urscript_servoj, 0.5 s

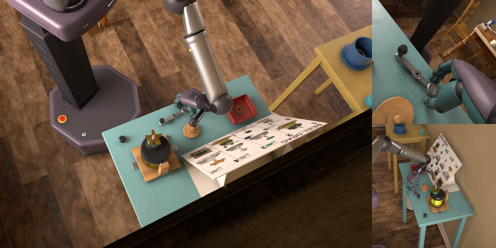R joints -26 94 -52 55 60 93 167, 531 37 816, 0 0 -100, -99 14 0, 38, tips 15 20 125, 24 73 125, 7 73 125, -10 40 66, -21 39 60. Torso joints 819. Base. Camera 686 -430 1891, -10 36 -93, 83 55 12
servoj([-0.4600, 1.6327, -0.9128, 0.9646, 1.0461, 1.6255, 2.9063])
rq_move(153)
set_thumb([0.015, 0.020, 0.125])
set_index([0.024, 0.073, 0.125])
set_middle([0.007, 0.073, 0.125])
set_ring([-0.010, 0.040, 0.066])
set_little([-0.021, 0.039, 0.060])
set_torso([0.819])
set_base([0.000, 0.000, 0.0000])

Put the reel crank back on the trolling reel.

servoj([-0.4597, 1.6332, -0.9129, 0.9638, 1.0468, 1.6248, 2.9062])
rq_move(240)
set_thumb([0.016, 0.039, 0.122])
set_index([0.024, 0.063, 0.125])
set_middle([0.006, 0.062, 0.124])
set_ring([-0.010, 0.040, 0.064])
set_little([-0.021, 0.039, 0.059])
set_base([0.000, 0.000, 0.0001])
